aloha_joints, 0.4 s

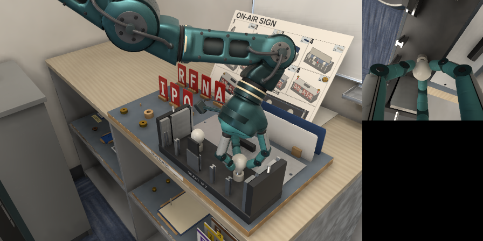R joints 18 41 39 -22 -114 -35, 492 -171 100, 0 0 -100, 97 25 0, 29, tips 0 -24 152, 19 11 151, -20 11 151. Torso joints 830. Base. Camera 225 -598 555, 25 78 -57, 94 -34 -6
[0.307, 0.718, 0.683, -0.382, -1.988, -0.603, 0.20, 0.000, -0.024, 0.152, 0.019, 0.011, 0.151, -0.020, 0.011, 0.151, 0.830, 0.000, 0.000, 0.000]

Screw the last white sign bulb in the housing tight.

[0.427, 0.800, 0.517, 0.156, -1.997, 0.238, 0.10, 0.000, -0.012, 0.147, 0.005, 0.003, 0.144, -0.005, 0.003, 0.144, 0.830, 0.000, 0.000, 0.000]
